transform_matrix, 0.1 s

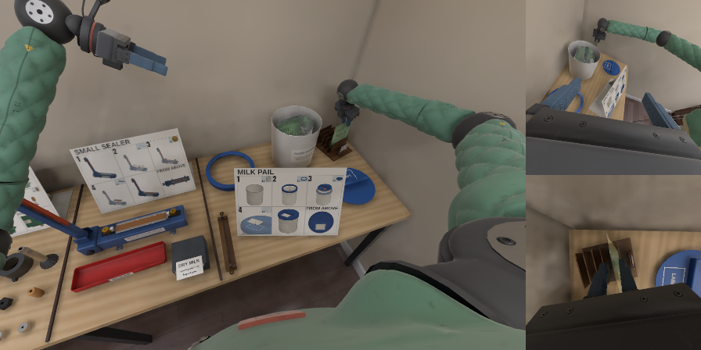R 849 -737 189, 7 -33 -94, -97 -23 0, 21. L 747 16 631, -10 -85 -52, -97 -3 22, 110. Base. Head -20 50. Camera 139 -31 877, 60 -22 -77, -34 -94 0
right matrix: 0.216 -0.974 0.075 0.849 -0.916 -0.228 -0.331 -0.737 0.339 0.003 -0.941 0.189; gripper: 0.021
left matrix: 0.204 -0.974 -0.096 0.747 -0.524 -0.026 -0.852 0.016 0.827 0.225 -0.515 0.631; gripper: 0.110
base: 0.000 0.000 0.000
head: -0.349 0.874

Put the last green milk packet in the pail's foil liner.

right matrix: 0.214 -0.974 0.078 0.848 -0.915 -0.228 -0.332 -0.737 0.341 -0.001 -0.940 0.189; gripper: 0.019
left matrix: 0.204 -0.974 -0.095 0.747 -0.522 -0.026 -0.852 0.016 0.828 0.224 -0.514 0.631
